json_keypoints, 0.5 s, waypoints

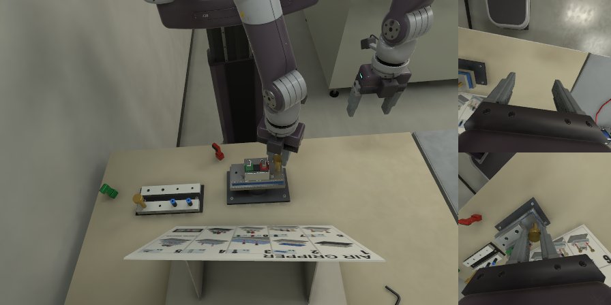R 463 34 149, -1 0 -100, 51 86 0, 25. L 386 280 192, 1 0 -100, 12 99 0, 76. Base. Camera 837 -75 719, -59 -2 -81, 11 99 -10
{"right": {"points": [463.7, 33.9, 268.7, 451.4, 15.2, 148.7, 474.3, 53.6, 148.7]}, "left": {"points": [385.0, 280.4, 312.0, 391.2, 327.8, 192.0, 380.1, 232.6, 192.1]}, "base": [0.0, 0.0, 0.000]}

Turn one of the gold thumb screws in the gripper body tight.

{"right": {"points": [464.6, 34.7, 268.7, 454.1, 35.0, 148.7, 474.0, 33.6, 148.7]}, "left": {"points": [385.1, 279.8, 312.1, 391.3, 327.4, 192.1, 380.2, 232.2, 192.1]}, "base": [0.0, -0.1, 0.000]}
